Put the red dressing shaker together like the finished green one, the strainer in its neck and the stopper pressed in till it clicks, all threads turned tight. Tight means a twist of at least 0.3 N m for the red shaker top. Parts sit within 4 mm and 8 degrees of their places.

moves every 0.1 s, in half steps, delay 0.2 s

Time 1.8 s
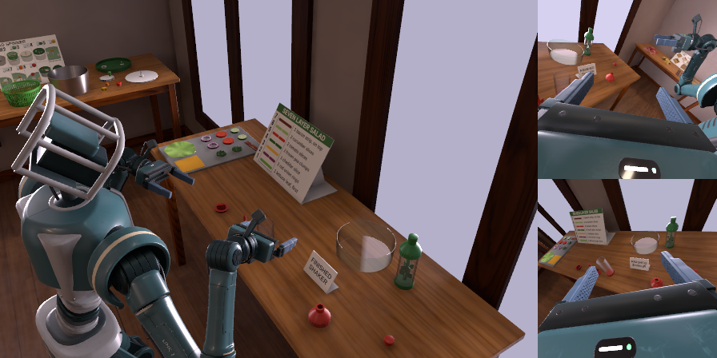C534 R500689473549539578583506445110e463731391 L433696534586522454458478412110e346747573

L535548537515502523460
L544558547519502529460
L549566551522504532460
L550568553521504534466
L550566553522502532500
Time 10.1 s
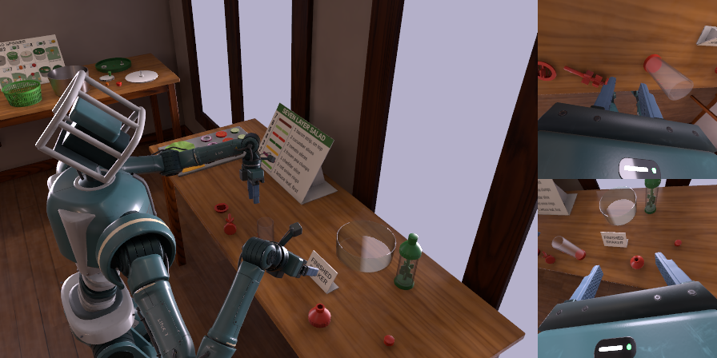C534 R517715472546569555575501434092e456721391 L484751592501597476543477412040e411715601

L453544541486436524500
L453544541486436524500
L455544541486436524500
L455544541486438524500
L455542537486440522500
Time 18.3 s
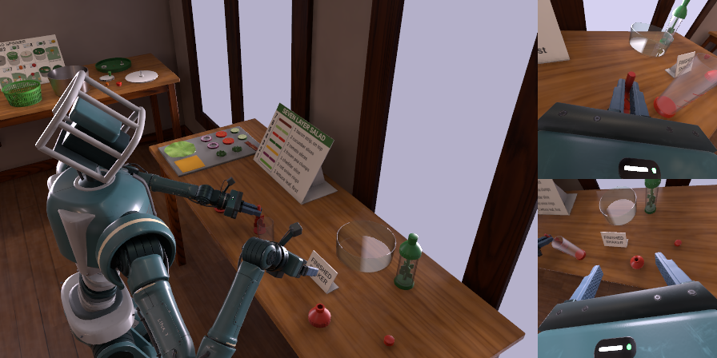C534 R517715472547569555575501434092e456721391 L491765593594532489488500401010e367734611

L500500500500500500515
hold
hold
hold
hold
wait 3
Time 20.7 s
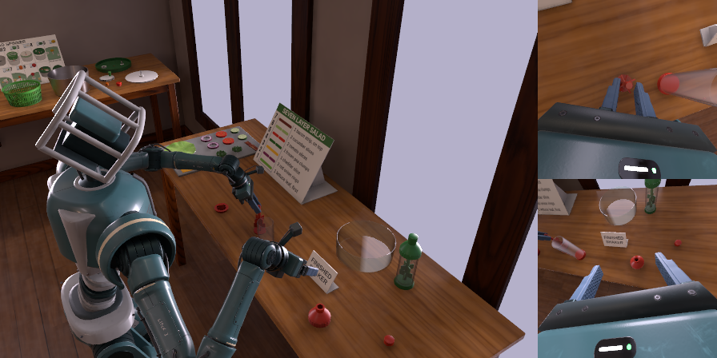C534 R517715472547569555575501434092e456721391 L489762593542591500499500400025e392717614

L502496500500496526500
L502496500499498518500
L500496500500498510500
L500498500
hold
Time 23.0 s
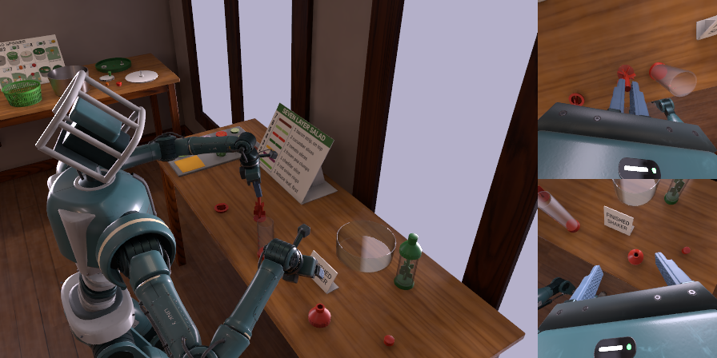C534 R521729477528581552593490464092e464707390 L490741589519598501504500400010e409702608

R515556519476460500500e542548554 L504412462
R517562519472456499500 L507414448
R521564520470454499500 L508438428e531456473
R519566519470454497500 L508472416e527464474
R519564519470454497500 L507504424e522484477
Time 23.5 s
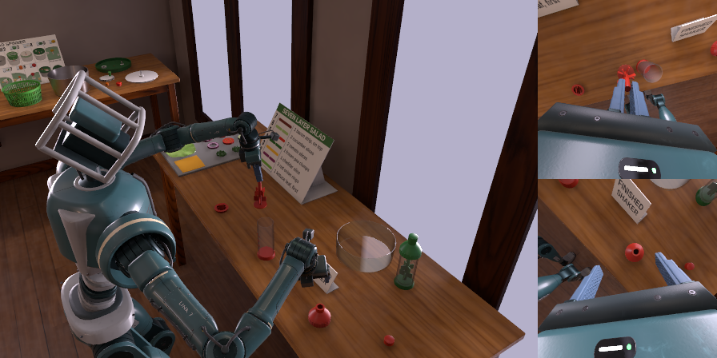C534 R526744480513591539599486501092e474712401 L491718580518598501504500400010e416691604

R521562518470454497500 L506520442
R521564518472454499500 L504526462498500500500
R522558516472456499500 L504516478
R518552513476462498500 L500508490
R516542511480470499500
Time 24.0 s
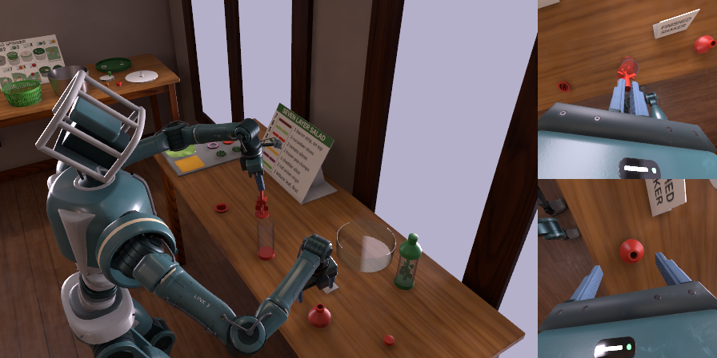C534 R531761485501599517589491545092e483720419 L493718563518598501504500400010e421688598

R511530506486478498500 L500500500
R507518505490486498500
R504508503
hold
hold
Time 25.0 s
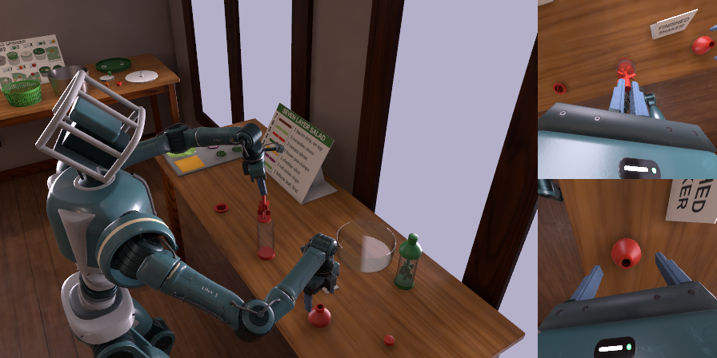C534 R535771487500600500575500567092e487721431 L495721561518598501504500400010e422689597

L500536500
L500552500
L500570500
L500584500
L498588500
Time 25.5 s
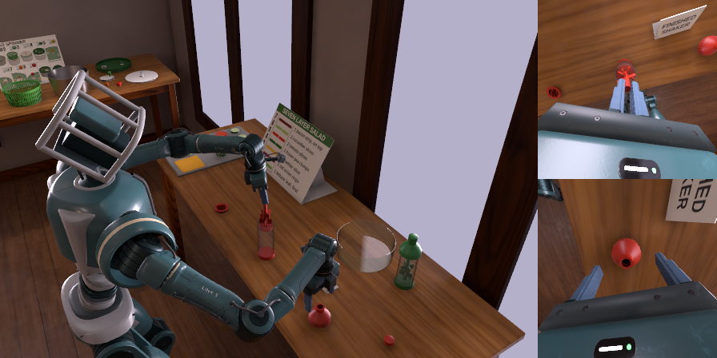C534 R535771487500600500575500566092e487721431 L496731561518598501504500400010e422693597

L498582500
L500570502502500500500
L500554502
L500538500
L500528500
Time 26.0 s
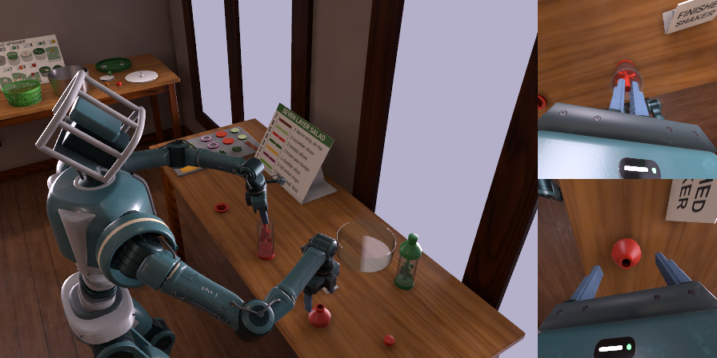C534 R535771487500600500575500566092e487721430 L495752561518598501504501400010e420703597

L500520500
L500512498
hold
L500500500
hold
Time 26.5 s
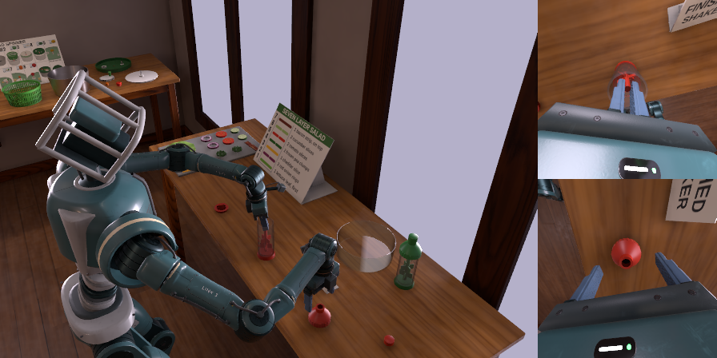C534 R535771487500600500575500566092e487721430 L496758561518598501504501400010e420707596

hold
L500500500500500500510
L500500500500500500507
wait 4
L500488500
L500474500
L500452502
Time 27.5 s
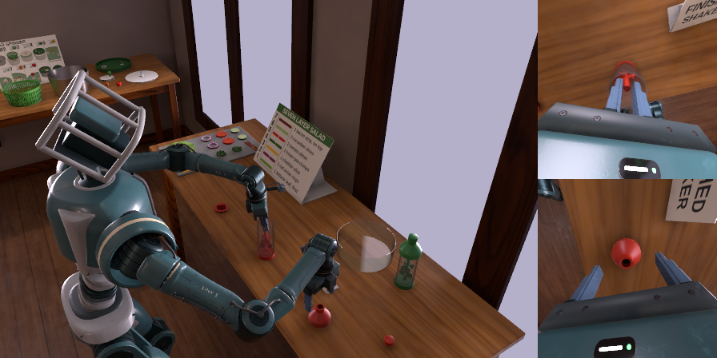C534 R535771487500600500575500566092e487721431 L496758561518598501504501400017e420707596

L495442507500500500511
L481450527500498498500
L465466551499498494500
L449484573499496494500
L442494581499496492500
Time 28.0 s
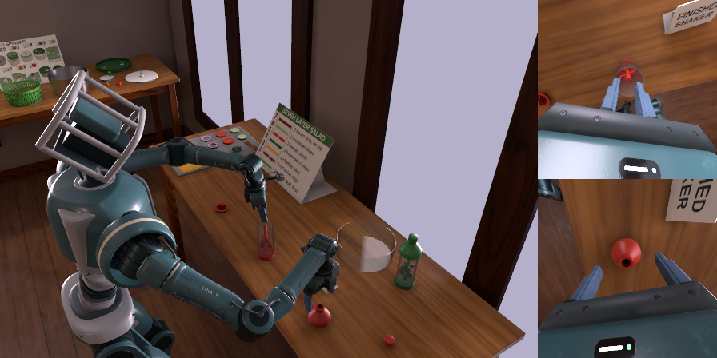C534 R535771487500600500575500566092e487721431 L494747563519598502504501400028e419702599

L439502583501496492500
L439506585501496492500
L441514583501496492500
L441522583501494492500
L442532581501494492500
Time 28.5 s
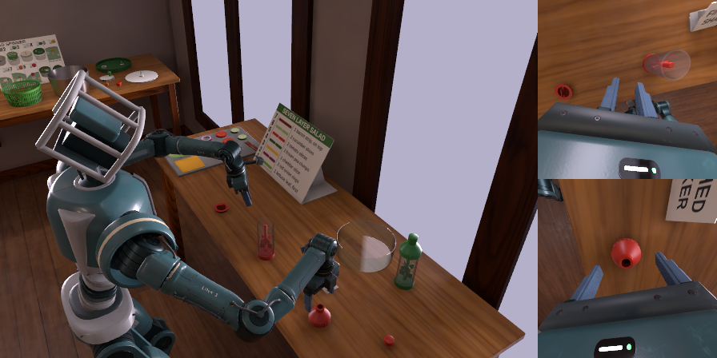C534 R535771487500600500575500566092e487721430 L479745584526596502507501400028e398703615

L444540580499496492500
L447548576501496492500
L447552572501496492500
L450558569501496492500
L450560569501496492500
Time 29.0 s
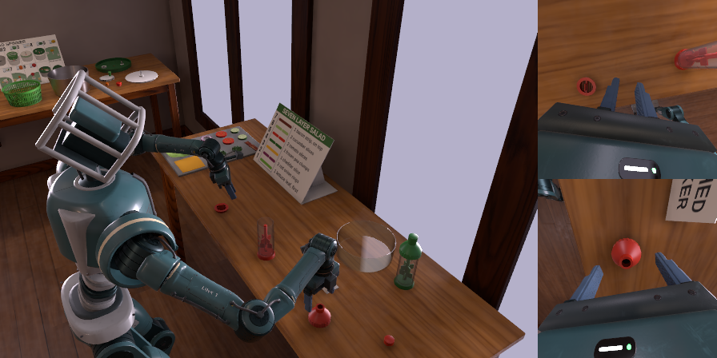C534 R535771487500600500575500566092e487721430 L465754605534594504512500401028e374705623

L453558565501494492500
L457552562501494492500
L465544551501496494500
L471534540501498496500
L479524527501498496500
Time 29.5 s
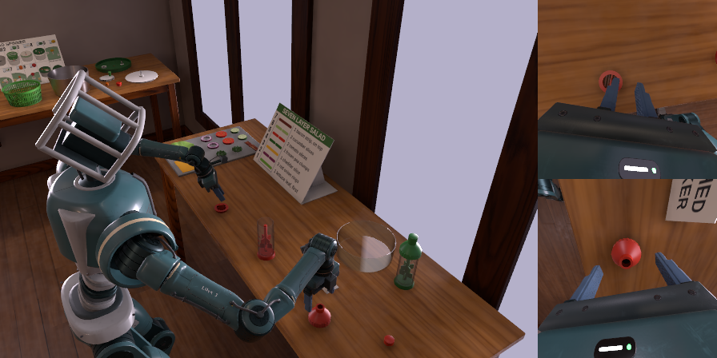C534 R535771487500600500575500566092e487721430 L452769622540591507516500401028e356707624

L487516518
L494508509
hold
hold
hold
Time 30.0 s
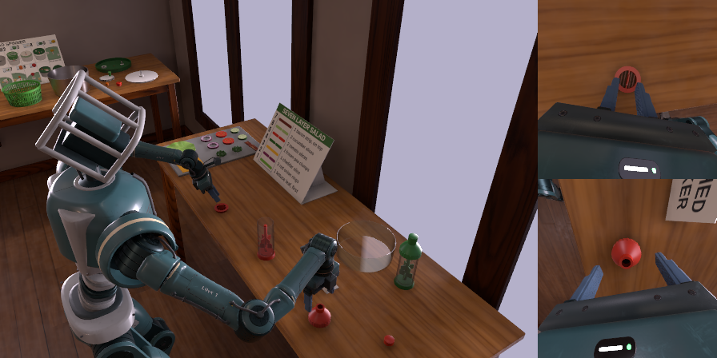C534 R535771487500600500575500566092e487721430 L448774629543590508518500402028e351707624

hold
L506512499500500500490
L513524496
L513534496500498500500
L511536498
L506534499
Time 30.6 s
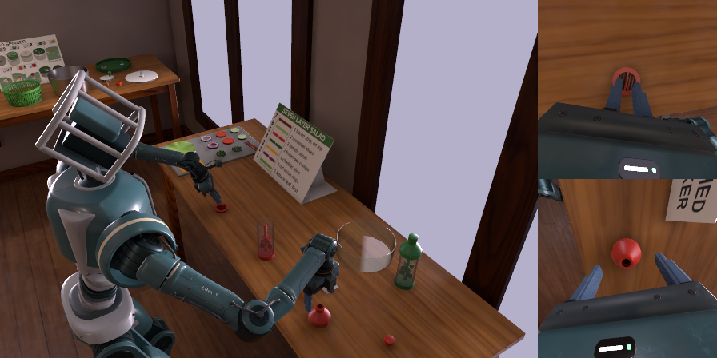C534 R535771487500600500575500566092e487721431 L449778628542590508518500402018e353709623

L502528500
L500514500
hold
hold
L500500500500500500482
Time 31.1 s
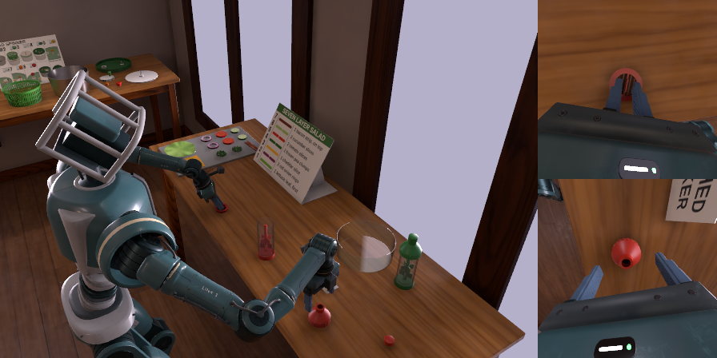C534 R535771487500600500575500566092e487721431 L450784628543590508519500402018e356712622

hold
hold
hold
hold
hold
hold
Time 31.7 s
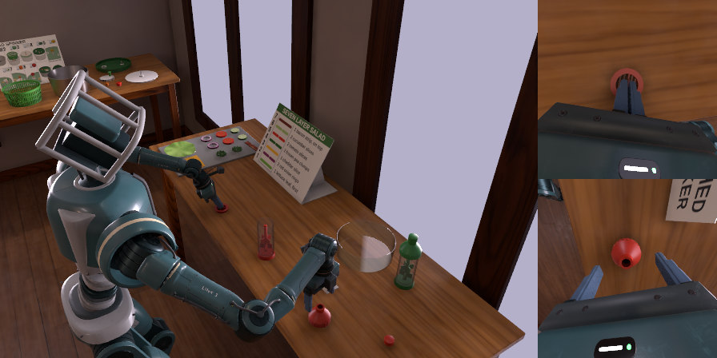C534 R535771487500600500575500566092e487721431 L450784628543590508519500402002e356712622

hold
L500488500
L500472500
L505452493
L512440480
L523434459
L534430443e525486506
L538430431e537488506
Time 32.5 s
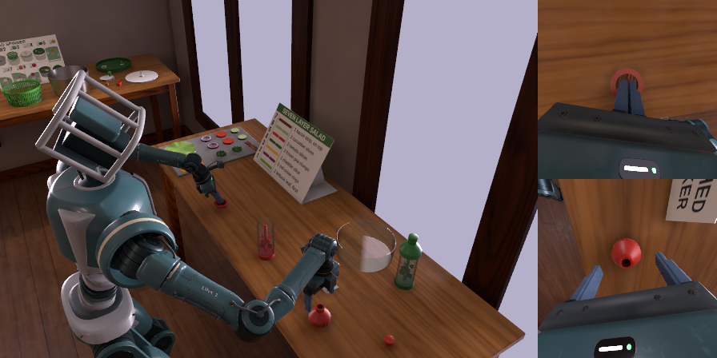C534 R535771487500600500575500566092e487721431 L451776626543590508519500402002e355709623

L541430428
L541434426498500500500
L543436424
L544442420
L547448417
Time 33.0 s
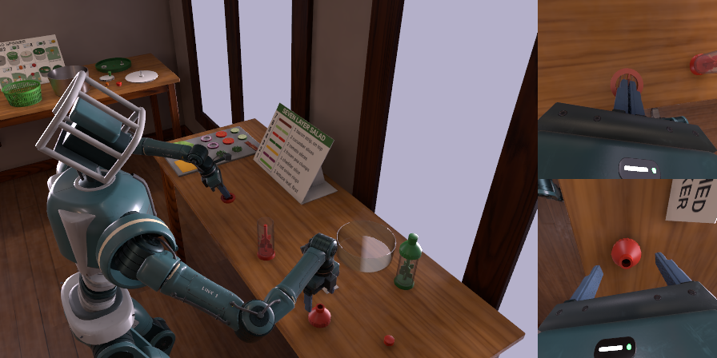C534 R535771487500600500575500566092e487722430 L461757609543590508519500402002e365707624

L549456413
L549464413
L550474409
L550482407e587496464
L550490411e584498457
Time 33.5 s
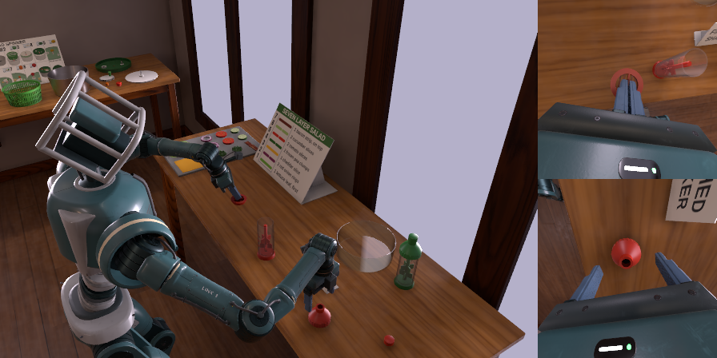C534 R535771487500600500575500566092e487722431 L473744587543590508519500402002e385707620

L545496416e574496458
L538500429e562500460
L530500444500502498500
L521500461
L514500476
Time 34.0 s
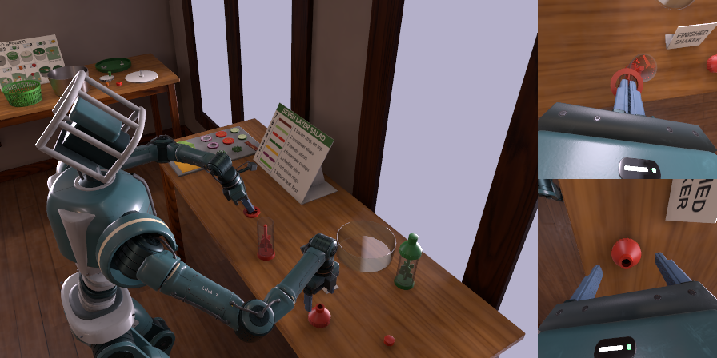C534 R535771487500600500575500566092e487722431 L484742565543590508519500402002e406706610

L506500489
L503500496
hold
L500500500
hold
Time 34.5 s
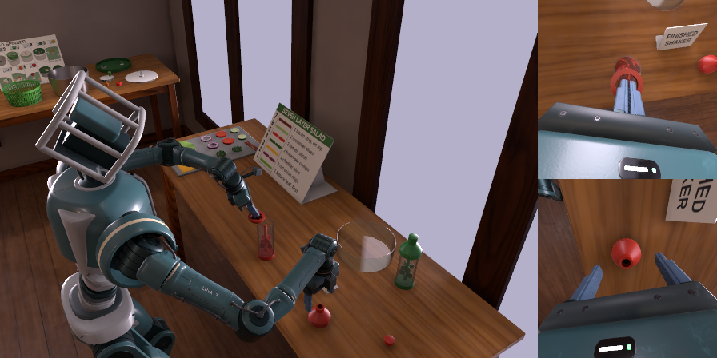C534 R535771487500600500575500566092e487722431 L488742559543590508518500402002e411707606

hold
L510504502
L521508506500500502500
L531510507
L533512510
L525514506
L513516504
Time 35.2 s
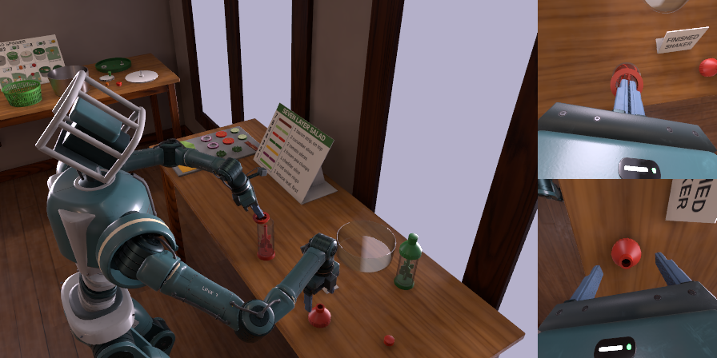C534 R535771487500600500575500566092e487722430 L492744560542590507518500402002e412707604

L504518501
L500518500
L500518500
L500516500
hold
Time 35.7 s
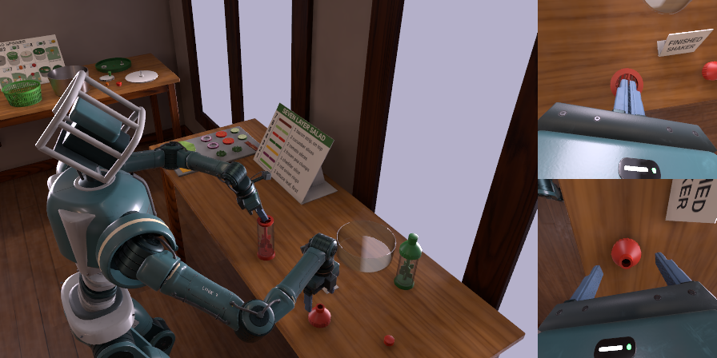C534 R535771487500600500575500566092e487722430 L495748561543590507518500402002e413708603

hold
hold
L500502500500500502513
hold
hold
L500500500
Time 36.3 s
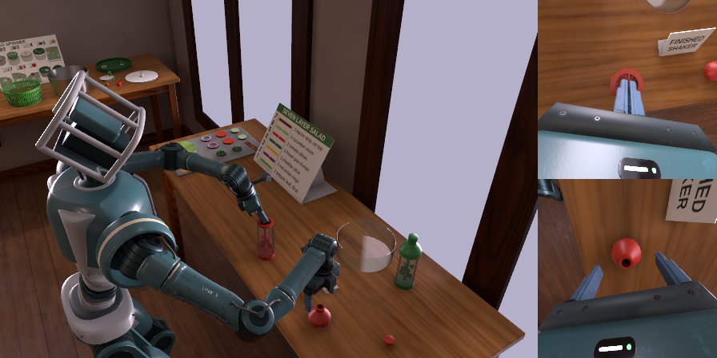C534 R535771487500600500575500566092e487722430 L495750561542590507518500402006e413709602

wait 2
L500488500
L500474502500500498540
L493460505501502496540
L487456508499504494540
L477466514497512483540
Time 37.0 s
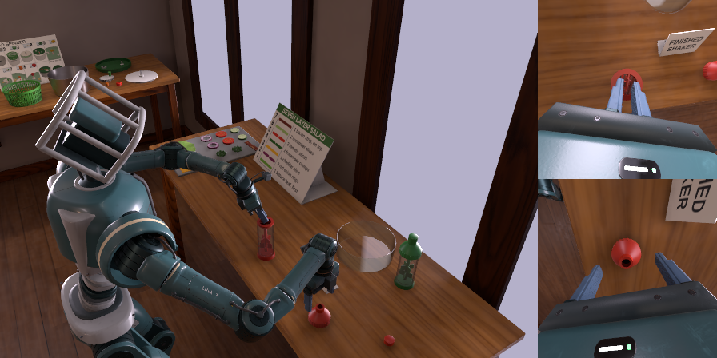C534 R535771487500600500575500566092e487722431 L495747561543590507518500402019e413708603

L468486519496518475540
R500500500 L466508521497520469540
L471522515497522469540
L480538511497522469538
L487546506497522469500
